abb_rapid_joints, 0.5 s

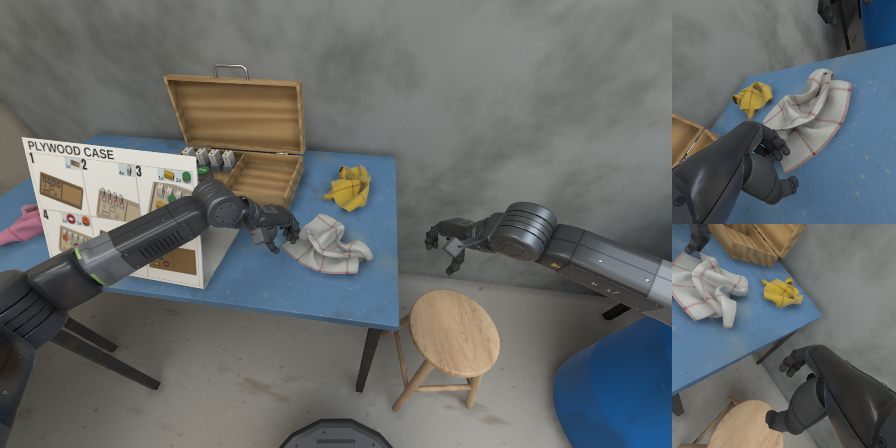R joints 64 63 -70 115 -129 59 -139, 484 -244 59, 0 0 -100, 96 28 0, 59, tips 15 10 124, 24 84 126, 6 84 125, -10 40 66, -21 40 59. L joints 66 42 -69 93 68 -54 2, 542 131 36, 0 0 -100, -70 72 0, 32, tips 15 -23 124, 21 -70 125, 4 -70 125, -12 -71 122, -28 -73 109. Torso joints 250. Base. Head 0 42. Camera 114 0 560, 69 0 -73, 0 -100 0
T_ROB_R: MoveAbsJ [63.5,62.9,-70.1,115.1,-128.8,58.6,-139.4], vmax, fine, tool0;
T_ROB_R: g_MoveTo 58.9;
T_ROB_R: Set_thumb [15.1,9.7,124.4];
T_ROB_R: Set_index [23.9,83.7,125.6];
T_ROB_R: Set_middle [6.4,83.5,125.2];
T_ROB_R: Set_ring [-9.9,40.5,66.0];
T_ROB_R: Set_little [-21.0,39.6,59.4];
T_ROB_L: MoveAbsJ [65.7,41.9,-69.5,93.4,68.0,-54.3,1.8], vmax, fine, tool0;
T_ROB_L: g_MoveTo 31.8;
T_ROB_L: Set_thumb [15.2,-23.3,124.5];
T_ROB_L: Set_index [20.9,-70.3,125.4];
T_ROB_L: Set_middle [4.1,-69.9,125.3];
T_ROB_L: Set_ring [-12.4,-70.8,121.6];
T_ROB_L: Set_little [-27.5,-72.8,109.1];
Set_torso [250.5];
Set_base [0.0,0.0,0.0];
Set_head [0.0,42.0];

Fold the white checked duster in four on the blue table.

T_ROB_R: Set_thumb [15.1,9.9,124.4];
T_ROB_R: Set_index [23.9,83.1,125.6];
T_ROB_R: Set_middle [6.5,83.9,125.2];
T_ROB_R: Set_ring [-9.9,40.7,66.1];
T_ROB_R: Set_little [-20.7,39.6,59.6];
T_ROB_L: MoveAbsJ [64.7,38.8,-70.1,89.5,66.8,-52.6,0.9], vmax, fine, tool0;
T_ROB_L: g_MoveTo 31.5;
T_ROB_L: Set_index [20.9,-70.4,125.0];
T_ROB_L: Set_middle [4.1,-69.5,124.9];
T_ROB_L: Set_little [-27.5,-72.6,109.1];
Set_base [0.1,0.2,0.0];
Set_head [-0.1,42.0];
